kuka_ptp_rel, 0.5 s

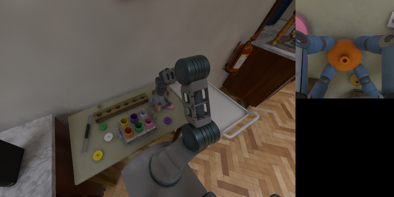R joints 85 -76 30 114 0 36 -61, 431 -217 31, 0 0 -100, 60 80 0, 51, tips 0 -35 157, 35 0 157, 0 35 157, -35 0 157. Torso joints 584. Base. Camera 8 124 753, 57 -32 -76, -49 -87 0

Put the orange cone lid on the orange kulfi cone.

PTP_REL {A1 0.10, A2 -7.87, A3 -17.35, A4 1.16, A5 0.05, A6 16.09, A7 9.39}
GRIP(36.3)
SET_torso({t1 -1.0})
